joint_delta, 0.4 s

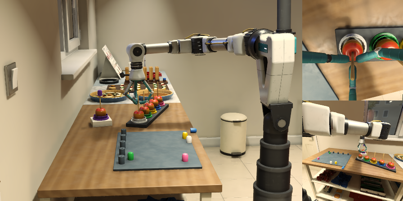R joints 83 62 -82 76 -93 89 -26, 573 -411 890, -3 1 -100, -77 -64 1, 14, tips 0 -14 167, 12 7 168, -11 7 167. Torso joints 339. Base. Camera 571 1597 1379, -3 -98 -22, -100 3 -1

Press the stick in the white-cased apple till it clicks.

R544511520526499550514499t500500500i500499500m500500500 B500500500
